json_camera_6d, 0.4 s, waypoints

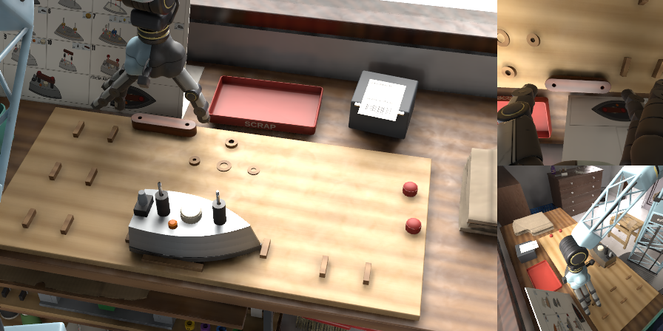R -179 -118 1558, -1 71 70, -98 -15 14, 152, tips 0 -89 176, 30 123 158, 0 87 178, -30 123 159. Base. Camera 1088, -2 -71 -71
{"arm": {"position": [-0.179, -0.118, 1.558], "rotation": [-0.206, 0.687, -0.697, -0.978, -0.153, 0.139], "gripper": 0.152, "thumb": [0.000, -0.089, 0.176], "index": [0.030, 0.123, 0.158], "middle": [0.000, 0.087, 0.178], "ring": [-0.030, 0.123, 0.159]}, "base": [0.000, 0.000, 0.000]}

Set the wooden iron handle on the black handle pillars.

{"arm": {"position": [-0.176, -0.092, 1.585], "rotation": [-0.215, 0.653, -0.726, -0.976, -0.164, 0.142], "gripper": 0.151, "thumb": [0.000, -0.089, 0.176], "index": [0.030, 0.126, 0.156], "middle": [0.000, 0.086, 0.178], "ring": [-0.030, 0.125, 0.156]}, "base": [0.000, 0.000, 0.000]}
